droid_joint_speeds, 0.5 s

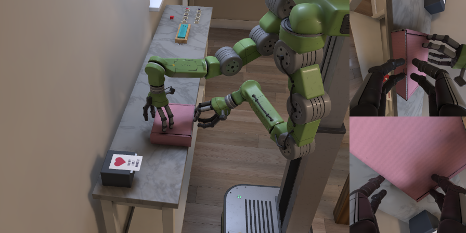R joints -23 20 32 49 145 123 24, 556 40 66, -2 14 -99, -74 67 11, 99, tips 19 -57 147, 18 59 147, -18 58 147, -18 -58 147. L joints -61 -36 26 110 105 92 33, 386 23 78, 79 6 -61, 61 -4 79, 14, tips 18 16 146, 18 -14 146, -18 -14 146, -18 14 146. Torso joints 774. Base. Camera 353 1304 1154, 8 -77 -64, -99 -10 0

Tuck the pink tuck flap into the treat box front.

[0.00, 0.00, -0.01, 0.00, 0.00, -0.02, 0.02, 0.33, -0.002, -0.003, -0.001, 0.000, 0.000, 0.000, 0.000, 0.000, 0.000, 0.000, 0.000, 0.000, 0.70, -0.15, 0.34, 0.09, 0.28, 0.45, -1.20, 0.81, 0.000, 0.000, 0.000, 0.000, 0.000, 0.000, 0.000, 0.000, 0.000, 0.000, 0.000, 0.000, 0.000, 0.000, 0.000, 0.000]
